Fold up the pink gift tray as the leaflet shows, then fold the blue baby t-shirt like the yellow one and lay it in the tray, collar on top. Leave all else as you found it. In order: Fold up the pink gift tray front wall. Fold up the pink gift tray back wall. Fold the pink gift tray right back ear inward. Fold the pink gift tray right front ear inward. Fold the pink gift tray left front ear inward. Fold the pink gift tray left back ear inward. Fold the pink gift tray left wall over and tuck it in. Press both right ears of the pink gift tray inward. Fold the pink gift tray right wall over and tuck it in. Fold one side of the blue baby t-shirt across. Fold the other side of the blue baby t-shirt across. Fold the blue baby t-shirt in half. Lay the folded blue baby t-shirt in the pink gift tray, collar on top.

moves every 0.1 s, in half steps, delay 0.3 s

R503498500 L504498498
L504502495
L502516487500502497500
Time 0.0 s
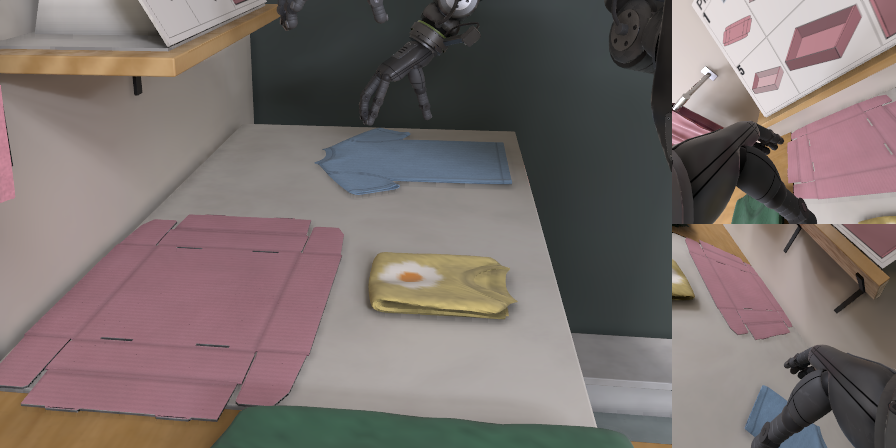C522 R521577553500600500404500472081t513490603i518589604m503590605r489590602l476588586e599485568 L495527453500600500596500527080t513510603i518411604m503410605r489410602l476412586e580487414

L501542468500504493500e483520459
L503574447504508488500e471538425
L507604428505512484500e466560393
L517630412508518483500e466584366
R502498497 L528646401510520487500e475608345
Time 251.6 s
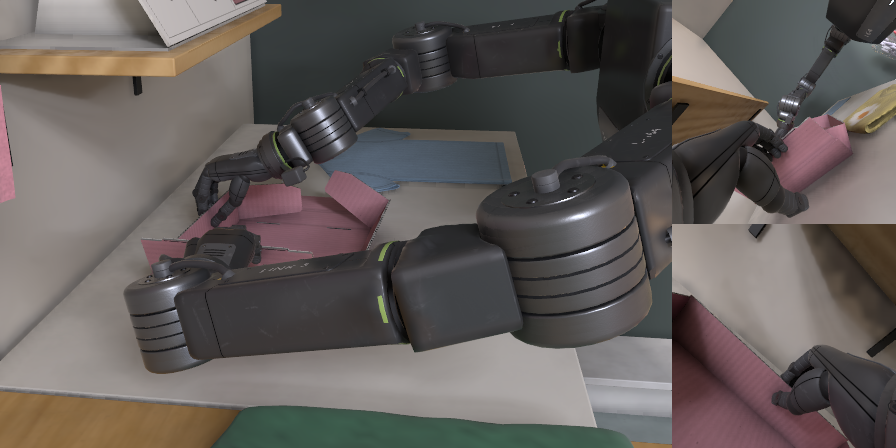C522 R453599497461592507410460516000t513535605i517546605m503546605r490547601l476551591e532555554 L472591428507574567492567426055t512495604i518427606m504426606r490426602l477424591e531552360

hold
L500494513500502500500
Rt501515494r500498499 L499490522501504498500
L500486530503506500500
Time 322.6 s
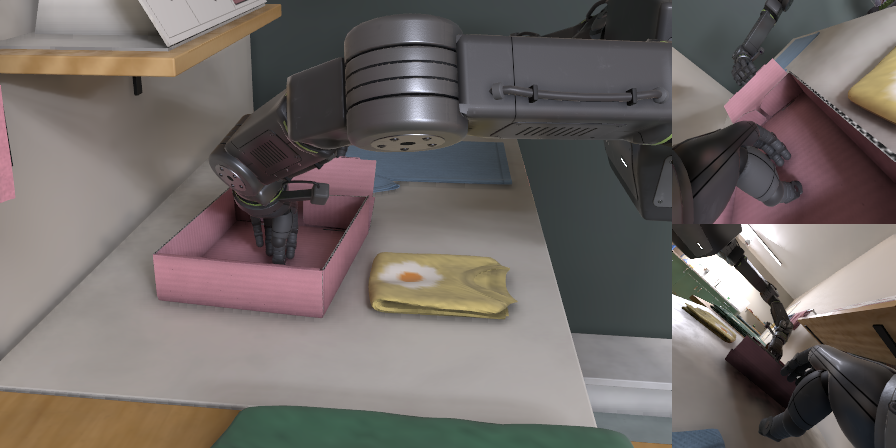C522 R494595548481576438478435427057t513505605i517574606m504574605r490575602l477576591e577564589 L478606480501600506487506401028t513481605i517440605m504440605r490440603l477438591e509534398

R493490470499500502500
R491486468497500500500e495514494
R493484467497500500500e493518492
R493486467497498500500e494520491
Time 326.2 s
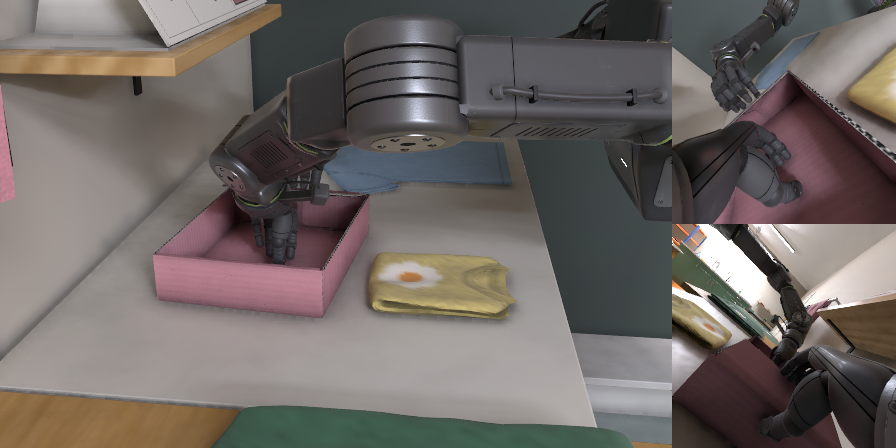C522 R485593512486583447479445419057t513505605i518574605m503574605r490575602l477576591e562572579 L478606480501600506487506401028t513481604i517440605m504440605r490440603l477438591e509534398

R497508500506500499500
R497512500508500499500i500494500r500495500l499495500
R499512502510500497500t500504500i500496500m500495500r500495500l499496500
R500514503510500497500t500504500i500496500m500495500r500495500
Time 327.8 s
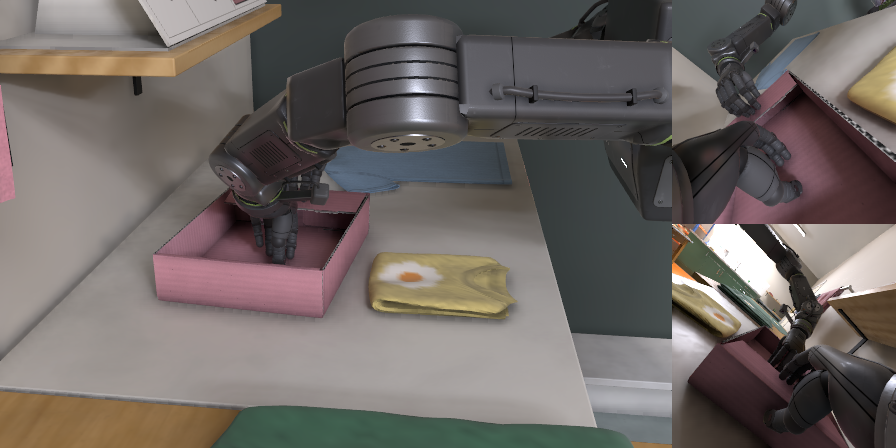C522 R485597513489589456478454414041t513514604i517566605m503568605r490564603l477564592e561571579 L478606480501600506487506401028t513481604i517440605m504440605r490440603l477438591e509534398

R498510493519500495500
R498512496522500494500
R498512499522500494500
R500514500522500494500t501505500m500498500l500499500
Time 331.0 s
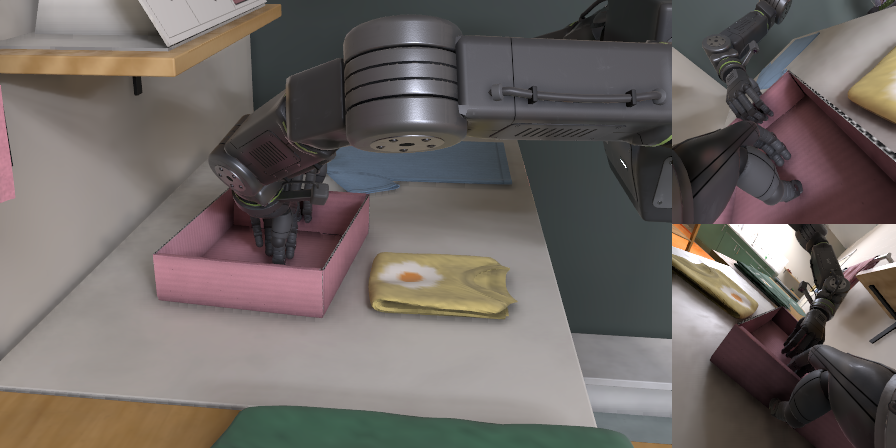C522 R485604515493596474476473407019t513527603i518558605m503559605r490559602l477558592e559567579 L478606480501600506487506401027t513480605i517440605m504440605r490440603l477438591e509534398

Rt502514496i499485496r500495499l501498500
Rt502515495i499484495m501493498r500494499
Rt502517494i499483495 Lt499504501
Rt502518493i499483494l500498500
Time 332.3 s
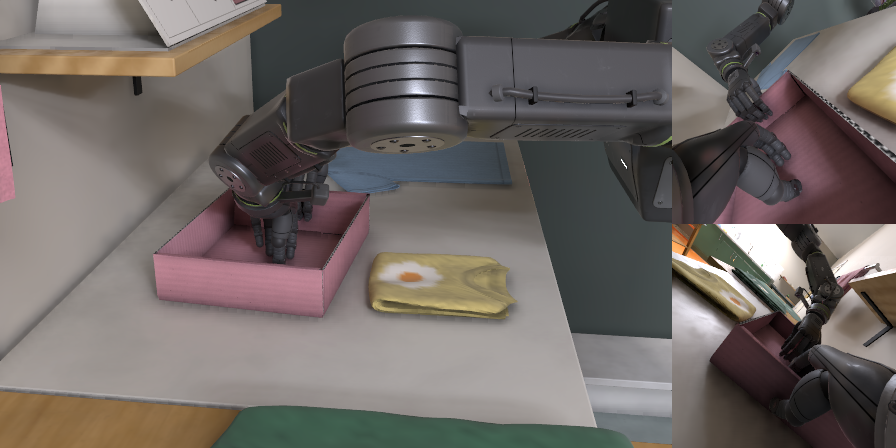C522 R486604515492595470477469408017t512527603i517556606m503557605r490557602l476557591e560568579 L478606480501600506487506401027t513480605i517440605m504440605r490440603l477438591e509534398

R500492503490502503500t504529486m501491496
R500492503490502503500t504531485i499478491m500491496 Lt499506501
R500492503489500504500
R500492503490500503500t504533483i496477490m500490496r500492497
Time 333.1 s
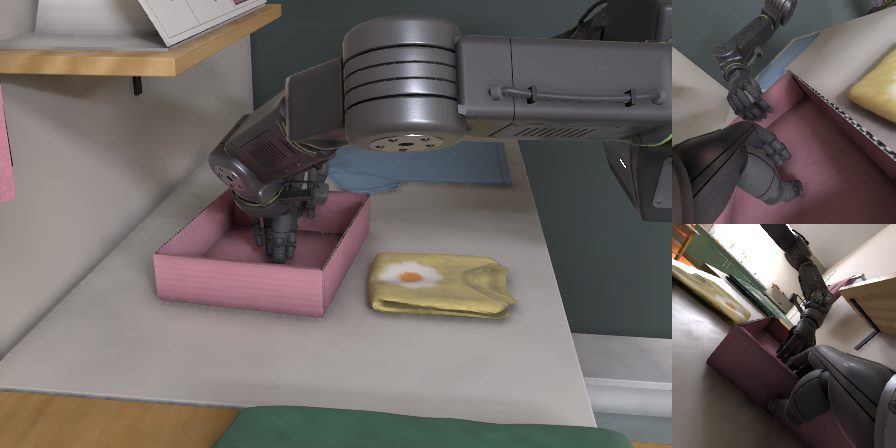C522 R485603515490592462477461411016t513527604i519555606m503555605r489556602l477556591e561571579 L478606480501600506487506401027t513480605i517440605m504440605r490440603l477438591e509534398

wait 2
R499494502t503526488i499483493m500493497r501494498l501498500
R498492499t501509497i500494498m500498499r500498499l500499500
R498492496502502501500t500499500i500501500m500501500r500501500l500501500
R498494496506502499500t500499500i500501500m500501500l500502500
R498498493514502498500t500499500i500502500m500502500r500502500l500503500e487480500
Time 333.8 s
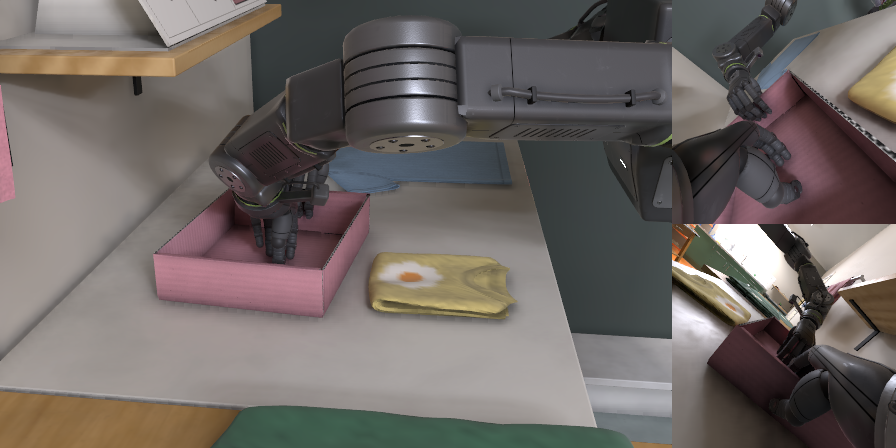C522 R485603515491592461477460411017t513525604i518555605m503556605r489556602l476556591e561571579 L478606480501600506487506401028t513481604i517440605m504440605r490440603l477438591e509534398

R497502490522500494500i500502500m500502500r500502500l500503500
R497504490528500493500t500496500i500503500m500504500r500504500l500504500 Lt499505502
R496506489532500491500m500504500r500504500
R496508489534500491500t500497500m501504500
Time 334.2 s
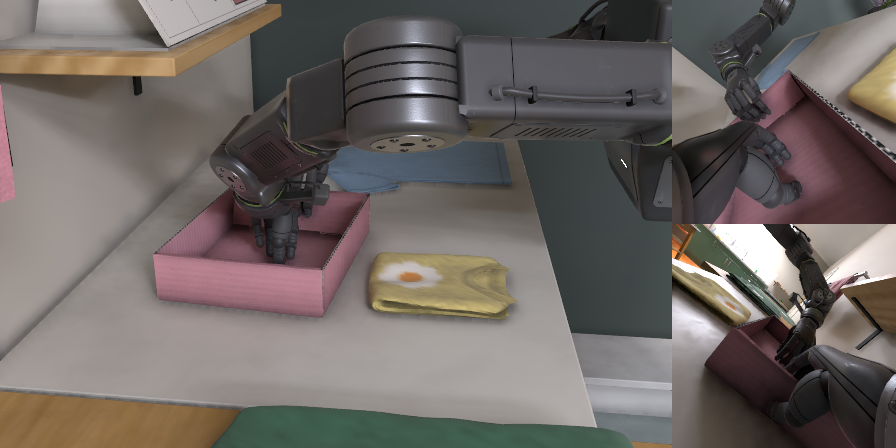C522 R485602514492595469476468408025t513522604i518559606m503559605r489559603l476560591e560568579 L478606480501600506487506401028t512481604i517440605m504440605r490440603l477438591e509534398

R497508490534500491500t500498500i499500499r500500499
R499510492534500491500i499499499m501500500r500498500
R498510493532500491500i499498499m500498500
R499510494528500493500t500504500m499499500r500496500l501497500
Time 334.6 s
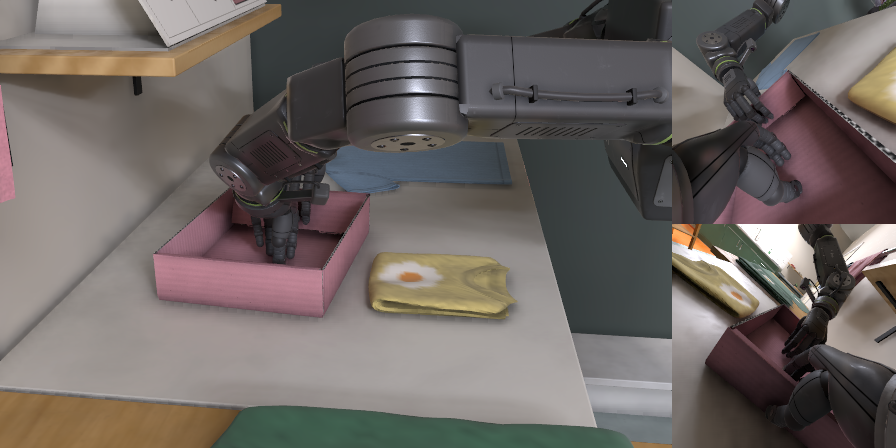C522 R485604513496599485475485404032t512518604i518562606m504564605r489562602l476562591e555564577 L478606480501600506487506401027t513480605i517440605m504440605r490440603l477438591e509534398

R498508496522500494500t501512498i500494499m499498499r501498499
R500506497515500497500t502519495i500490498m500496499r501497499
Rt502520494i500490498m500496499r500497499
Rt501517495r500499500l500499500 Lt499506501
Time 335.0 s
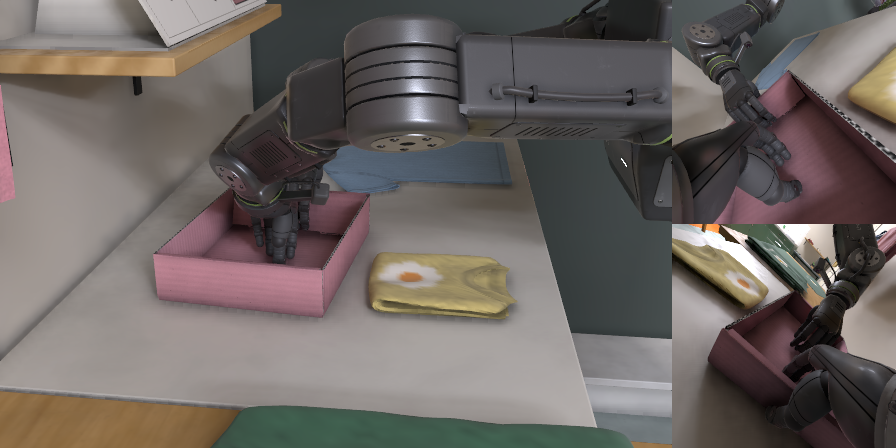C522 R485605513500600502475502403030t513519605i517560605m503562605r489559602l477560591e550561575 L478606480501600506487506401027t513480605i517440605m504440605r490440603l477438591e509534398

Rt501512497i500495499l500498500
Rt500507499i500497500m501500500
Rt500505499i500498500m500501500 Lt499506500
R500500497t501513497i500494499m500499500r500499500 L501516496
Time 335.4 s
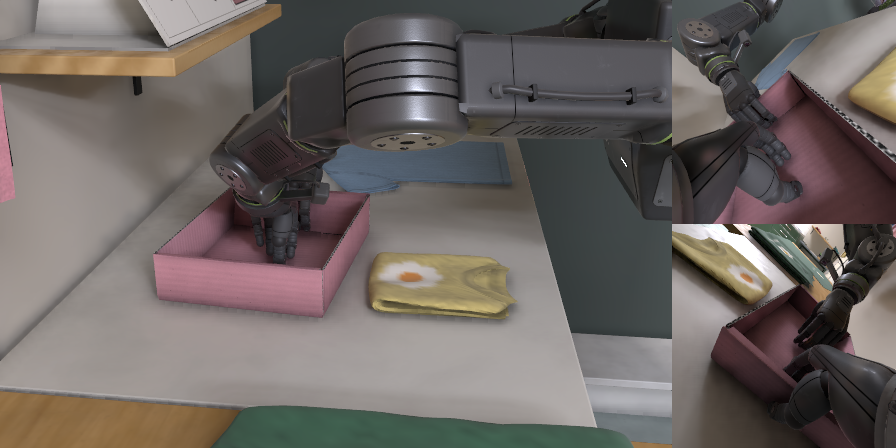C522 R485606513501600505475506403024t513522604i518558605m504559604r490558602l477558591e549560574 L478606480501600506487506401028t513481605i517440605m504440605r490440603l477438591e509534398

R501498498t503527490i500487497m500495499r500497500 L501518496
R500498500497500500500t504536483i499482494m500492498r500496499 L501520496
R500496500493500502500i499481494r500495499
R500496500490500503500t505535482i499479492m500490497l500497500
R500494500488500503500 Lt499505502
R502494501485500503500r501495499
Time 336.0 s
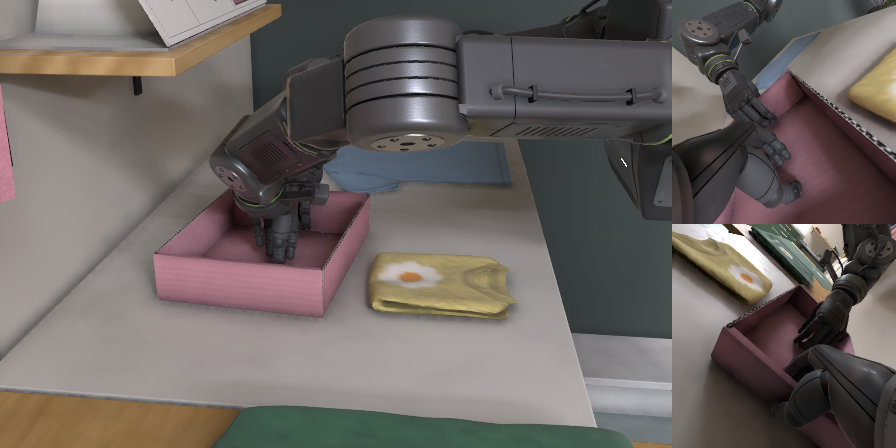C522 R485605514501600504475504403020t512525604i517557605m503558604r489557602l477557591e550561575 L478606480501600506487506401028t513481604i517440605m504440605r490440603l477438591e509534398

R502492501484500505500r501495499
R500492500484500505500
R500490500484500505500t504531484r500495499 Lt498505501
R500490500484500505500
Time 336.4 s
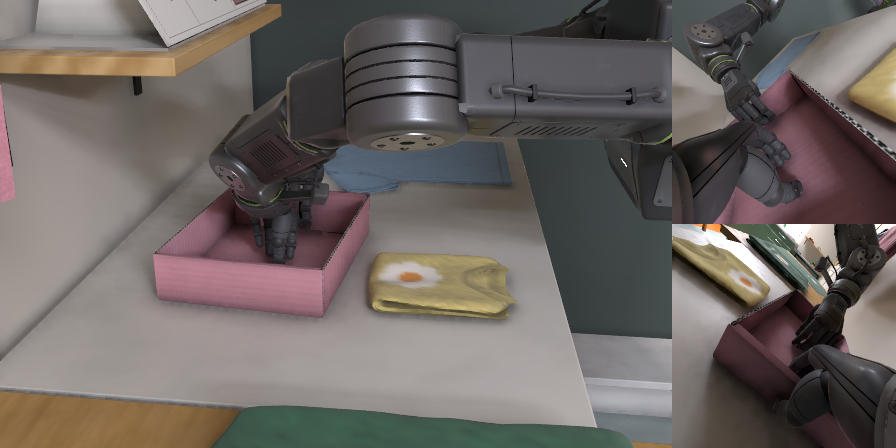C522 R485605515499600496475496403013t513528603i517553604m503554604r490554602l477555591e552562576 L478606480501600505487505401028t513481604i517440605m504440605r490440603l477438591e509534398

R502490501484500505500t505532483i500481492m501492497r500495499l500499500
R500490500485500503500r500495498l500497500
R500490500486500505500i500481493r500494498
R500492500486500505500t504527485i501483493m500494498r500497499l500497500 Lt498504501
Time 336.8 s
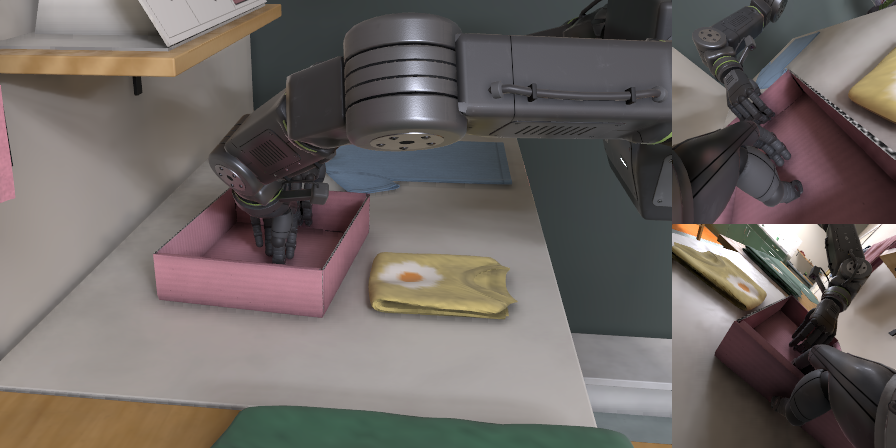C522 R486605515497599487475487404006t513533602i516550603m504551603r490552601l477554591e555564578 L478606480501600505487505401028t513481604i517440605m504440605r490440603l477438591e509534398

R499492502486502505500i502482493l500499500
R499492502488502503500i503482492l500498500
Rt505529484i502481491m500492497
hold
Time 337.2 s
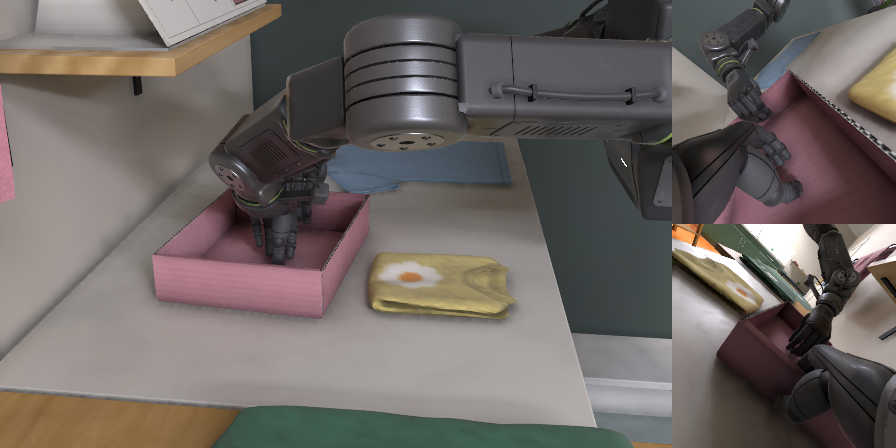C522 R486605515495598481476480405004t512533602i514549604m504550603r490551601l477553592e557566579 L478606480501600505487505401028t513481604i517440605m504440605r490440603l477438591e509534398

Lt498504501
Rt503530483i496482492r500496499l500497499
hold
hold
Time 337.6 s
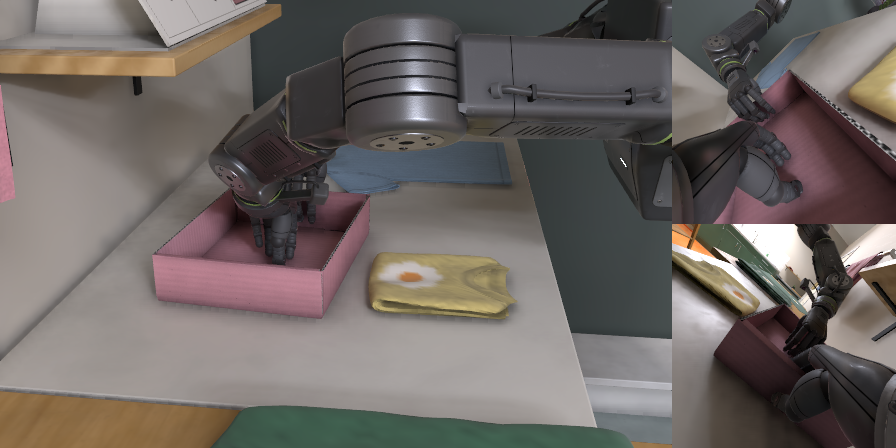C522 R485605515494597478475477406004t514533603i521549604m504550604r490551601l477553592e558566579 L478606480501600505487505401028t513481604i517440605m504440605r490440603l477438591e509534398

Ri503481491m500492496l501497499
hold
R498496499504500501500e494490501
R500498497508500499500e492484501
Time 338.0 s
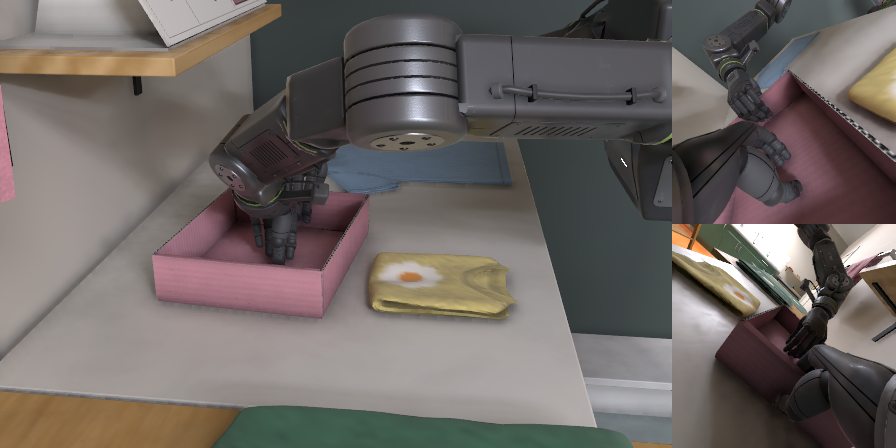C522 R486605515494597478476477406004t512533603i515549605m503550604r489551602l476553592e558566579 L478606480501600505487505401027t513480604i517440605m504440605r490440603l477438591e509534398

R500500497512500497500
R500502497515502497500
R500502497516502495500 Lt499505501
R500504497516502495500
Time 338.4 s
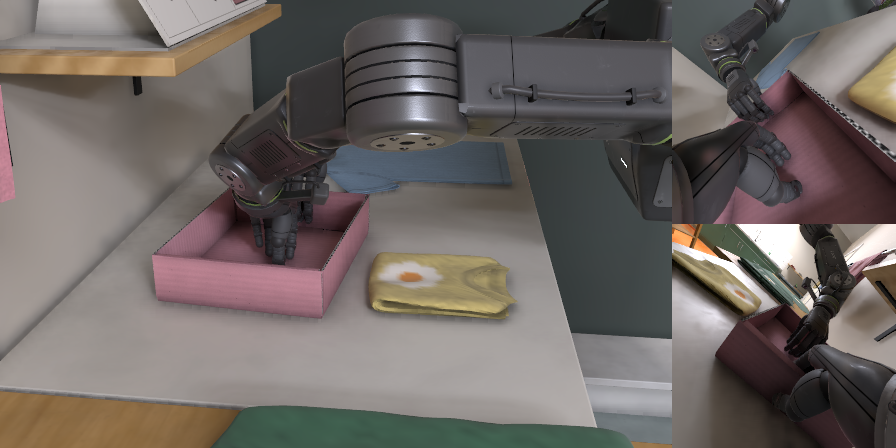C522 R485605515495598483476482405004t512533603i516549605m503550604r489551602l477552591e557565579 L478606480501600505487505401028t513481604i517440605m504440605r490440603l477438591e509534398

R500504497
hold
R498504499503500500500
Lt500505501
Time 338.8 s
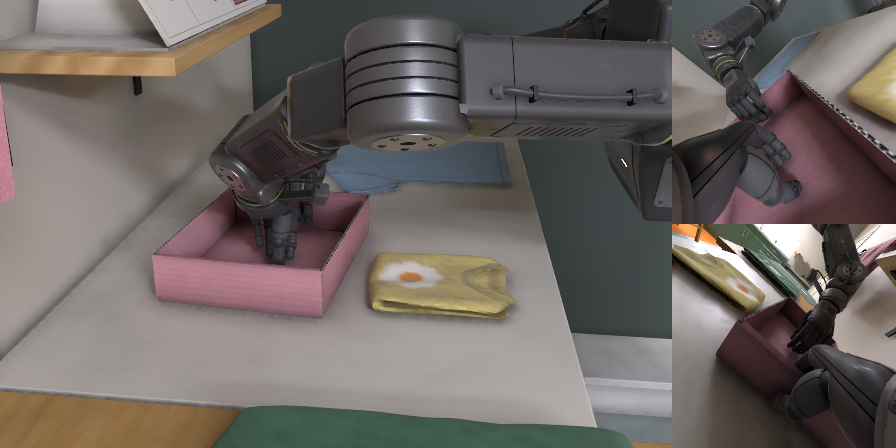C522 R485605515497599490475490404004t512533603i516549605m503550604r489550601l477551591e554563578 L478606480501600506487506401027t512480604i517440605m504440605r490440603l477438591e509534398

Rt504529484m501491496r501496499l500499500
hold
R501502498t502516493i501490496m501496498r500498499
R501498498497500500500t500501500i500500501m499500500r499500500l501500500
Rt500499500i500501500m500501500r500501500l500501500
R501498498t500499500i499502500m499502500r500502500l500502500
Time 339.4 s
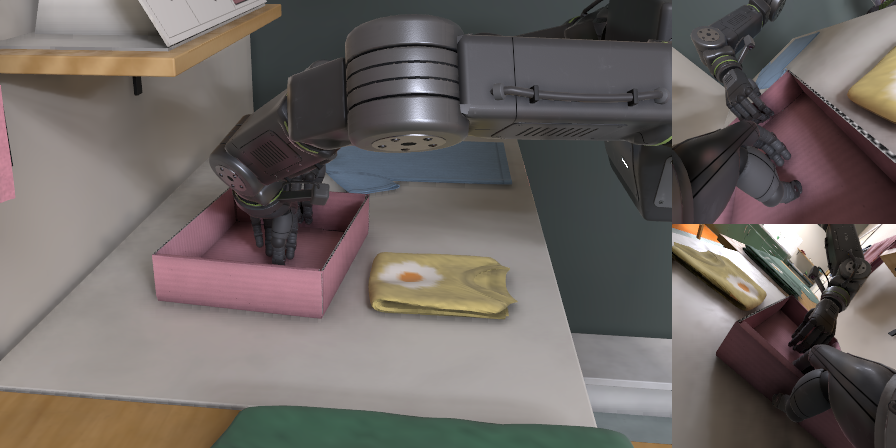C522 R485605515497600491475491404004t512533603i516549604m503549604r490550601l477551591e554562578 L478606480501600506487506401027t513480604i517440605m504440605r490440603l477438591e509534398

Rt500499499i499502499m500502500r500503500l500503500
Rt500499500i499502500m500503500r500503500l500503500
Rt500490500i500508500m500508501r500508500l500508500
Rt501489501i501508501r500506500
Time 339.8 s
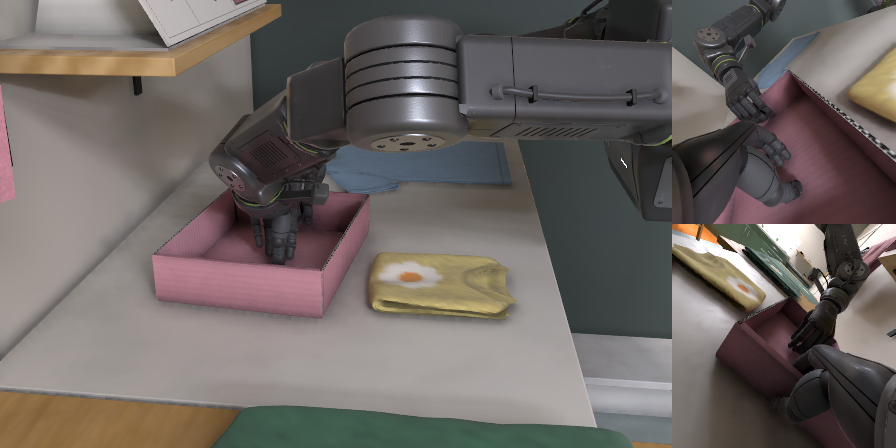C522 R486605515497599490475490404010t512529603i516551605m502552604r489553601l477554591e554563578 L478606480501600505487505401028t513481604i517440605m504440605r490440603l477438591e509534398

R498496499t501491501i502506500m501505501
R498490499r500502501
R498484499l500501500
R498478499497500500500
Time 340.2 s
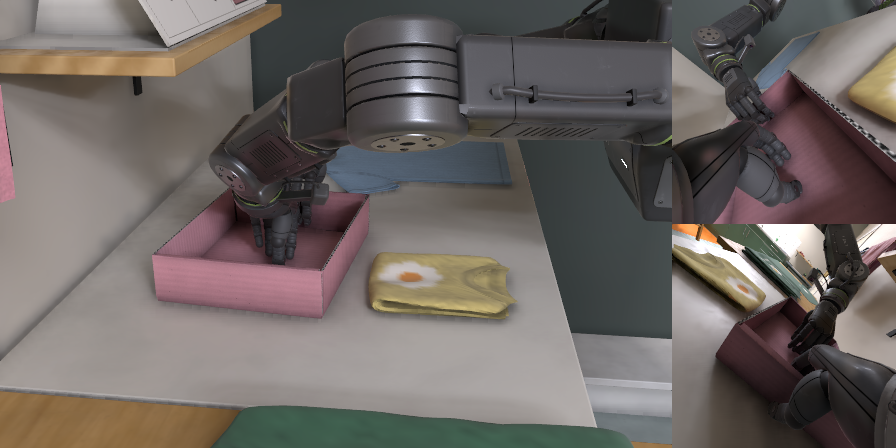C522 R486604515497599490475490404027t512520604i517559605m503559605r489559602l477561591e555562578 L478606480501600506487506401028t513481604i517440605m504440605r490440603l477438591e509534398

R500474500
R500472500 Lt500505502
R498472499
R497470500
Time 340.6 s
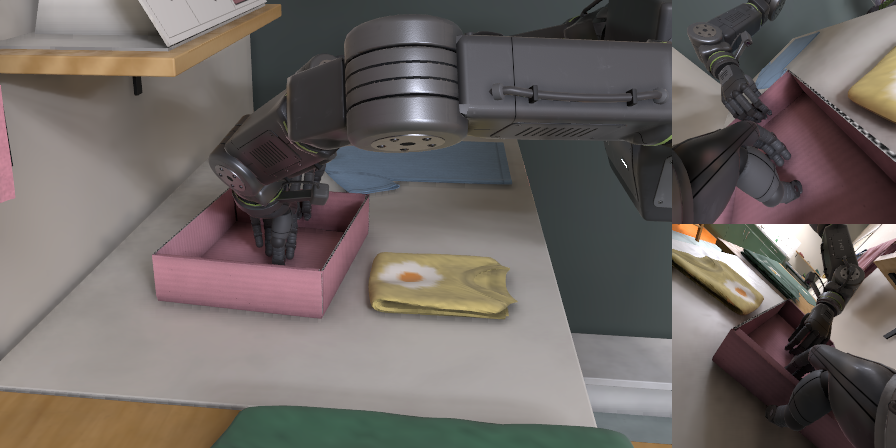C522 R485601515497599489475489404028t513519605i517559605m503560605r489560602l477561591e554561578 L478606480501600506487506401028t513481604i517440605m504440605r490440603l477438591e509534398

R497468500497500500500 Lt500505501
R496466502
R496468502497500500500
R498472506497500500500
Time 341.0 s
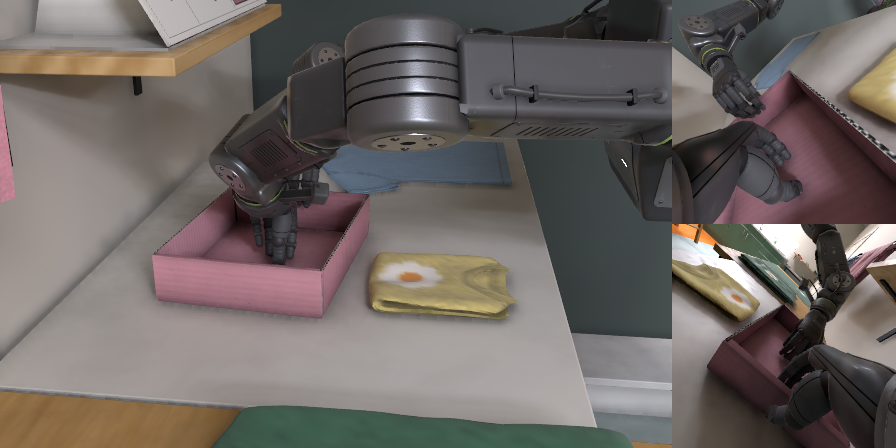C522 R485595515497599488475488404028t513519605i517559605m503560605r489560602l477561591e554560579 L478606480501600505487505401027t513480605i517440605m504440605r490440603l477438591e509534398

R499480512
R501486518 Lt500506501
R503494520
R502504517
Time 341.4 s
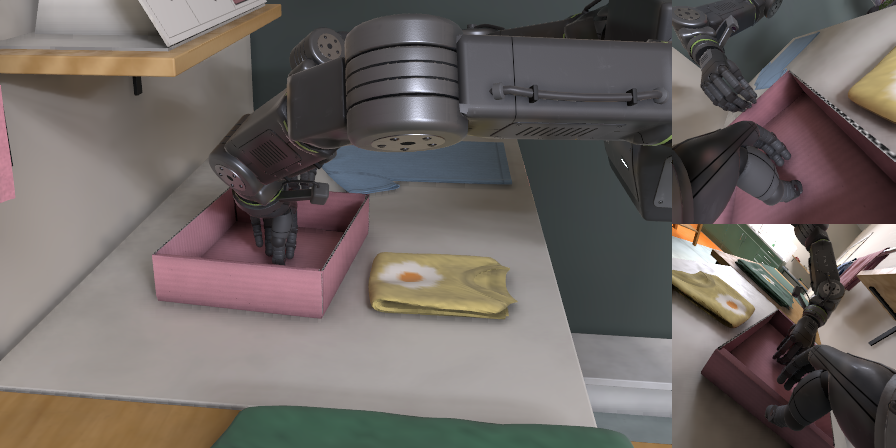C522 R485591516496599487475486404028t513519605i517559605m503560605r489560602l477561591e554558579 L478606480501600505487505401027t513480605i517440605m504440605r490440603l477438591e509534398

R502508511
hold
R500504503
hold
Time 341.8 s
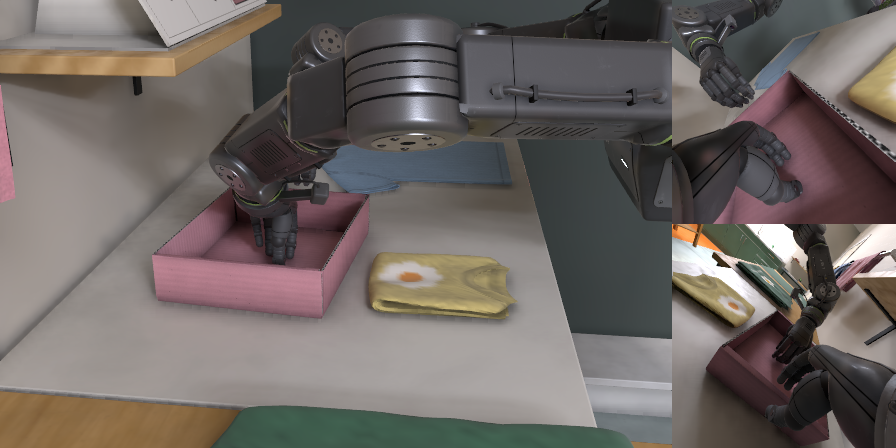C522 R485591519496599487475486404028t513519605i517559605m503560605r489560602l477561591e556558580 L478606480501600505487505401028t513481605i517440605m504440605r490440603l477438591e509534398

hold
hold
R498504499 Lt500506500
R497508500
R497512500 L502520497
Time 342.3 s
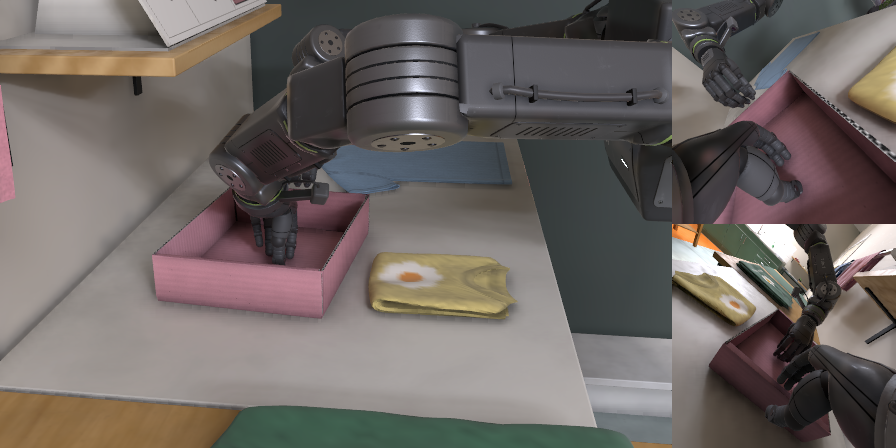C522 R485592520496599487475486404028t513519605i517559605m503560605r489560602l477561591e556558580 L478606480501600505487505401028t513481605i517440605m504440605r490440603l477438591e509534398

R498514499
R501514498
R500518500i500500501
R500522500 Lt501505502
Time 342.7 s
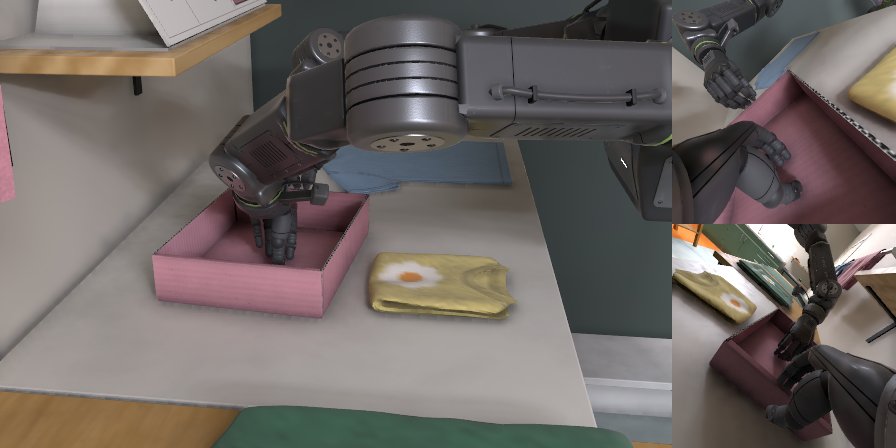C522 R485593520496599486475486404028t513519605i517559605m504559605r489560602l477561591e556559580 L478607480501600506487506401028t512481603i517440605m504440605r490440603l477438591e509534398

R500524500i500501501
R500524500
R500524500
R500524500m500500501
